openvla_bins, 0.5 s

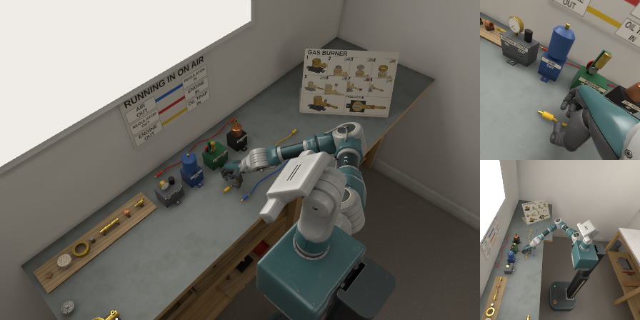R -41 97 1485, -14 76 64, -73 -52 45, 13, tips 17 27 106, 17 67 107, 6 43 74, -10 40 66, -22 39 60. Base. Camera 1227, -3 -64 -77

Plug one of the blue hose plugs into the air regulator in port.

123 135 132 128 128 128 36 128 128 128 128 128 128 128 128 128 128 128 128 128 128 128 128 128 128
